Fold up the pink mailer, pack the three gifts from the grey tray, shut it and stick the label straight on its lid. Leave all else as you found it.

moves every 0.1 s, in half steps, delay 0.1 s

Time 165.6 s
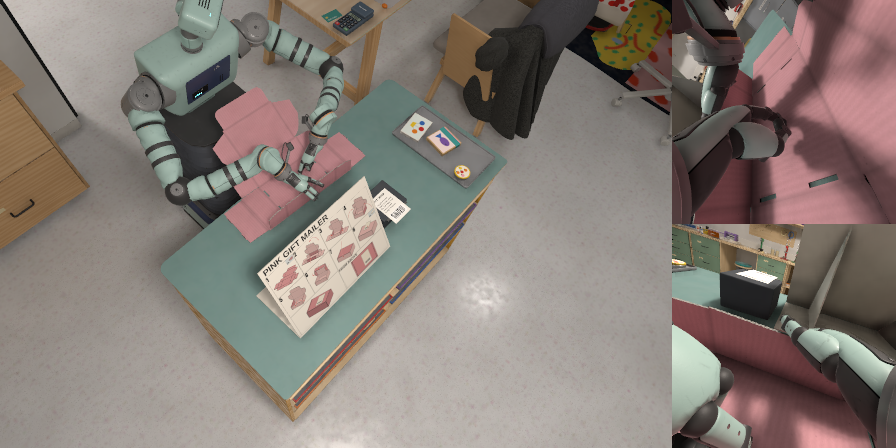C564 R500852457545586524560491420000t554580567i519568588m505570593e398827437 L498854480508600501547496588000t528435579i523418604m504466554e515825570

Rm499500500 L530434542493510508500i500494499
L549450569484516516500i501487499e511496575
L565470589480522523500i501487498e500516595
L571482597478524527500i501491498
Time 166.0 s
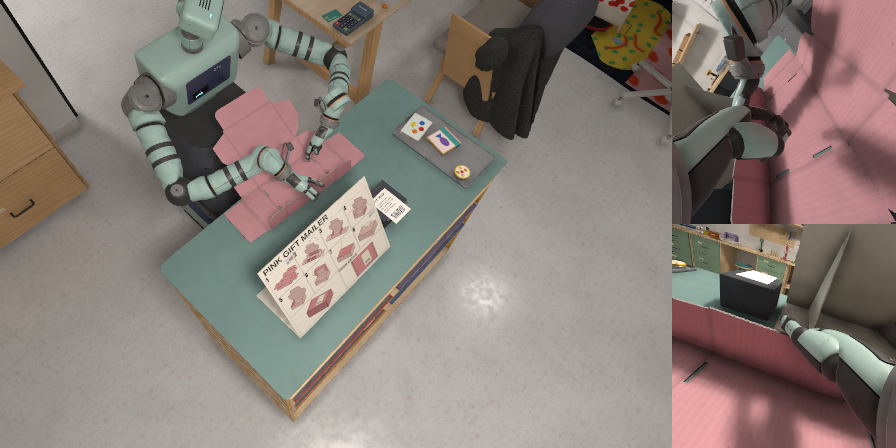C564 R500852457545586524560491420000t554580567i519568588m504570593e398828437 L506843492499600492555507583000t528435579i523416604m504466554e518820580

L568488601478524527500i501494498
Rm500501499 L554504604480522521500
L535522609484520516500
L512542603480514508500i500499500
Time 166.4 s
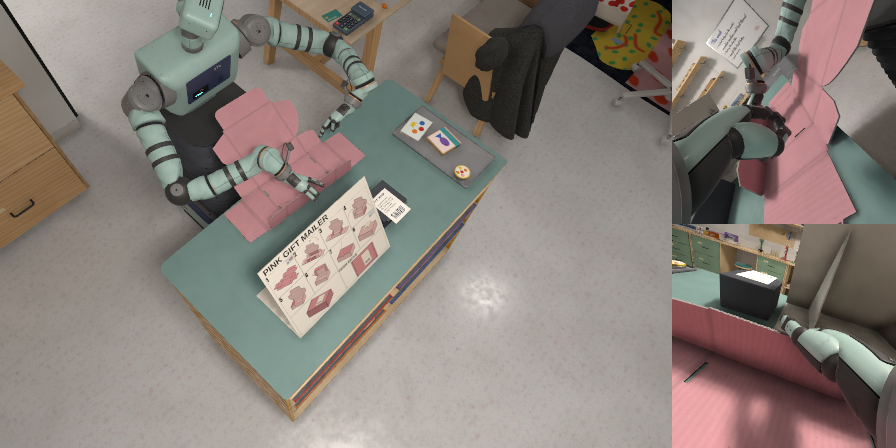C564 R500852457546586524560491420000t554580567i519568588m504571593e397827437 L518842514480595477565530570000t528435579i524409602m504466554e516823600

L492556588473508499500
L467566554466498489500
Rm501500501 L448566516463492484500e416592554
L451534477479492489500
